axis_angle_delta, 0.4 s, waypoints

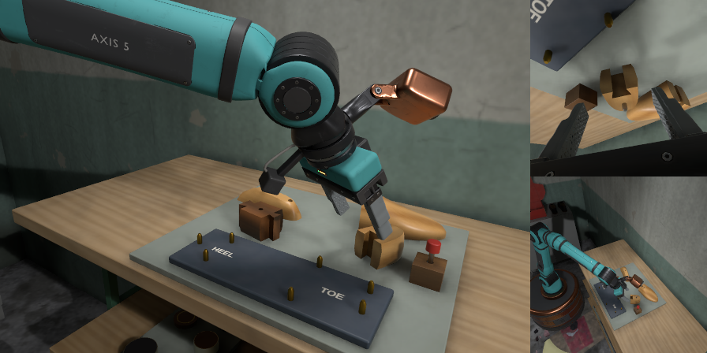R 863 -163 935, 51 15 -85, -27 96 0, 74. Base. Camera 616 -585 1156, 23 92 -33, 97 -23 3

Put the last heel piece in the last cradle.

position: 3.5 1.1 -6.2; rotation: 0.10 -0.99 -0.03 0.1
base: 0.0 0.0 0.0
